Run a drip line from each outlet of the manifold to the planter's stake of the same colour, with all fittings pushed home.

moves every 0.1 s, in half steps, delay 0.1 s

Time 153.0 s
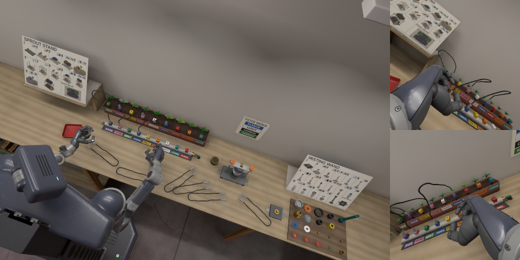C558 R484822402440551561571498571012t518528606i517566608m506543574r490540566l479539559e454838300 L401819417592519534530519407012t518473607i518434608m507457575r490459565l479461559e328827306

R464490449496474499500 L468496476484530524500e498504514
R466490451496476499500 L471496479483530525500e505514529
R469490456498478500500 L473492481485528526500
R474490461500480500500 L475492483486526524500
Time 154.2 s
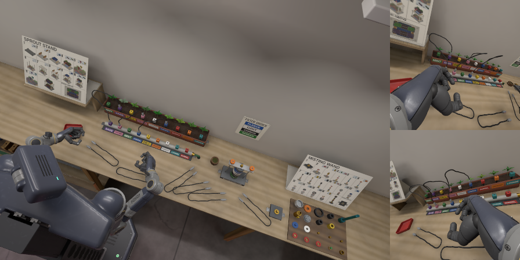C558 R471818382425553539546500589012t518528606i517566608m506543574r490540566l479539559e451837297 L389818408584553490488499401012t518473607i518434608m507457575r490459565l479461559e328831320

hold
R500500498 L499498496
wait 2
R500500498
B500498500
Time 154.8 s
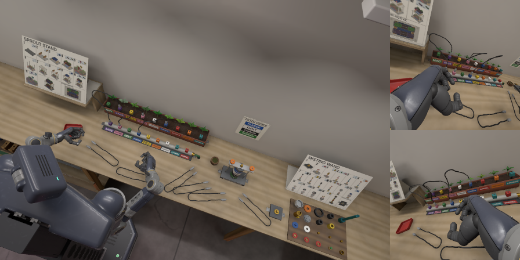C558 R471818382425553539546500589012t518528606i517566608m506543574r490540566l479539559e451837297 L389818407584553490488500401012t518473607i518434608m507457575r490459565l479461559e327831320

B500493500
B500487500
B500481500
B500475500
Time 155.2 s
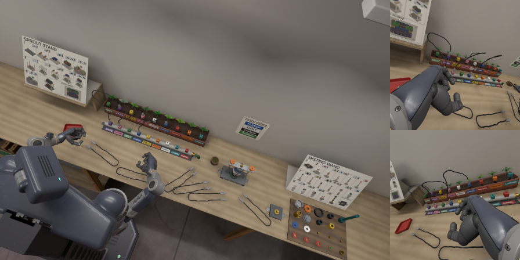C558 R474818381425553538546500589012t518528606i517566608m506543574r490540566l479539559e454837297 L392818406585552490488499401012t518473607i518434608m507457575r490459565l479461559e330831319

B500469500
B500463500
B500458500
B500454500
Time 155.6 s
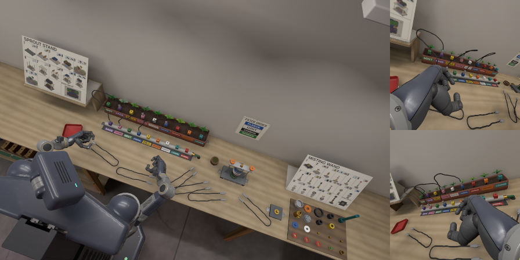C558 R491818376425553539546500589012t518528606i517566608m506543574r490540566l479539559e471837291 L408818401585552490488500401012t518473607i518434608m507457575r490459565l479461559e348831314

B500450500
B500445500
B500441500
B501438500
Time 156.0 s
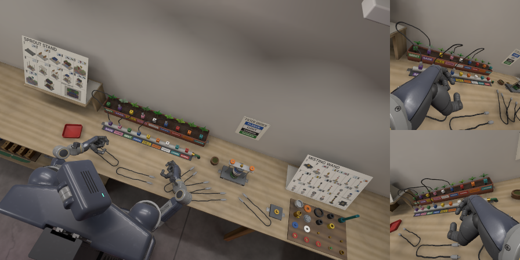C558 R510818371425553538546500589012t518528606i517566608m506543574r490540566l479539559e488837286 L428818396585552490488499401012t518473607i518434608m507457575r490459565l479461559e364831309

B501435501
B500432501
B500431500
B500430500
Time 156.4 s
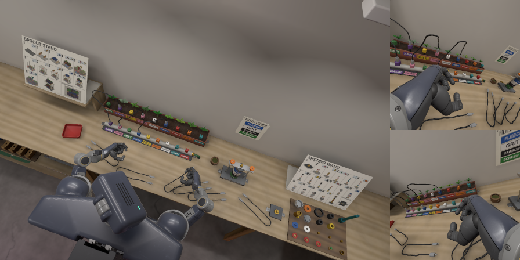C558 R539818362425553538545500589012t518528606i517566608m506543574r490540566l479539559e516837278 L456818387585552490488499401012t518473607i518434608m507457575r490459565l479461559e392831301

B500428500
B500428500
B500428500
B500429500
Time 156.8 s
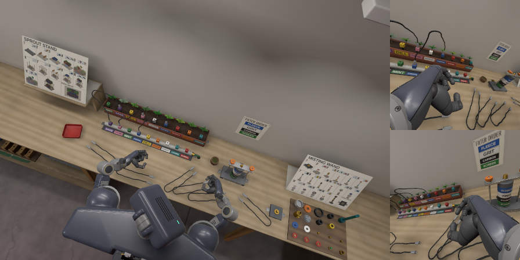C558 R573818352424553538545500589012t518528606i517566608m506543574r490540566l479539559e554837267 L491818377584553490488500401012t518473607i518434608m507457575r490459565l479461559e430831290

L498498498 B500430500
B500432500
B500434500
B501437500
